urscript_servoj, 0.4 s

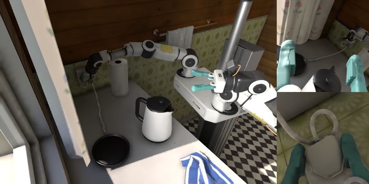R joints 26 73 63 41 88 -72 -78, 695 -324 155, 36 -46 -81, 93 18 31, 48. L joints 113 105 137 138 121 -46 4, 353 252 410, 85 -52 -7, -51 -85 11, 72. Torso joints 697. Camera 723 674 747, -28 -75 -60, -94 35 0
servoj([0.4474, 1.2675, 1.1054, 0.7235, 1.5345, -1.2481, -1.3654]) # right
rq_move(85) # right
servoj([1.9657, 1.8249, 2.3983, 2.4004, 2.1111, -0.7990, 0.0781]) # left
rq_move(0) # left
set_torso([0.697])

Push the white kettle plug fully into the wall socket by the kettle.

servoj([0.4758, 1.2544, 1.1050, 0.7737, 1.5319, -1.2393, -1.3511]) # right
rq_move(119) # right
servoj([1.9665, 1.8256, 2.3990, 2.4013, 2.1114, -0.7994, 0.0781]) # left
